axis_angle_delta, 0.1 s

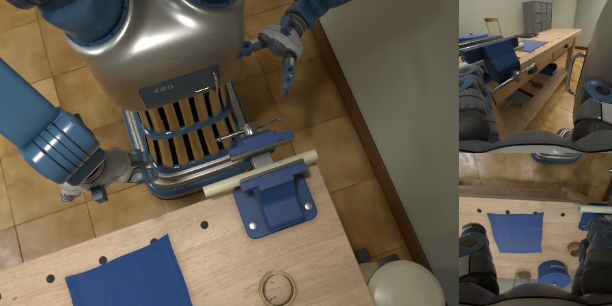R 391 -175 287, 0 0 -100, 0 100 0, 115, tips 0 -72 116, 15 70 117, -15 70 117. L 207 183 105, 58 -81 0, -81 -58 0, 115, tips 0 72 116, 15 -71 117, -15 -71 117. Camera 590 -32 1007, -24 9 -97, 33 94 1

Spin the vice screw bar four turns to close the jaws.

right position: 0.0 0.0 0.0
left position: 2.0 -2.8 -0.1; rotation: -0.11 0.19 -0.98 0.1
